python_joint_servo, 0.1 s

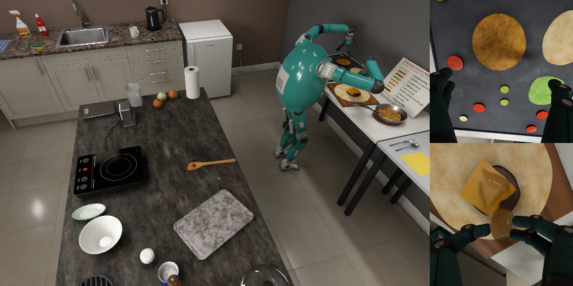R joints 73 52 -56 116 85 -99 114, 388 -135 957, 0 0 -100, 80 -60 0, 28, tips 0 -23 129, 12 23 130, -12 19 131. L joints 79 68 -64 68 -89 91 -61, 544 413 975, 0 0 -100, 22 -98 0, 126, tips 0 84 140, 12 -82 141, -12 -83 142. Torso joints 485. Base. Camera -1049 -1829 2151, 11 71 -69, 99 -16 0
right.servo_j([1.282, 0.910, -0.971, 2.031, 1.477, -1.736, 1.982])
right.gripper.move(0.028)
right.move_thumb(0.000, -0.023, 0.129)
right.move_index(0.012, 0.023, 0.130)
right.move_middle(-0.012, 0.019, 0.131)
left.servo_j([1.370, 1.185, -1.116, 1.180, -1.548, 1.591, -1.061])
left.gripper.move(0.126)
left.move_thumb(0.000, 0.084, 0.140)
left.move_index(0.012, -0.082, 0.141)
left.move_middle(-0.012, -0.083, 0.142)
torso.move(0.485)
base.move(0.000, 0.000, 0.000)

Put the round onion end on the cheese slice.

right.servo_j([1.289, 0.862, -0.981, 2.038, 1.473, -1.737, 2.062])
right.gripper.move(0.025)
right.move_thumb(0.000, -0.022, 0.129)
right.move_middle(-0.012, 0.017, 0.130)
left.move_index(0.012, -0.083, 0.141)
left.move_middle(-0.012, -0.083, 0.141)
